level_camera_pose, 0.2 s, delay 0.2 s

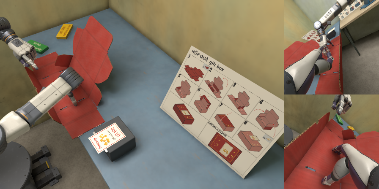R -330 789 677, 0 100 3, -50 -3 87, 96, tips 15 -11 123, 21 106 124, 4 106 125, -13 106 122, -28 105 102. L -528 725 796, 23 96 -16, -78 28 56, 0, tips 34 -83 88, 27 -143 97, 6 -40 64, -10 -38 59, -22 -37 54. Camera 1604, 0 76 65, 100 1 0
R417697419500600503450497587096t500500500i500500500m500500500r500500500l500500500 L368681449523596484422528556000t500500500i500500500m500500500r500500500l500500500

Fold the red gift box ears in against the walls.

R418700418500600500450500587087t500502500m500489502 L386682456523594475437534570000
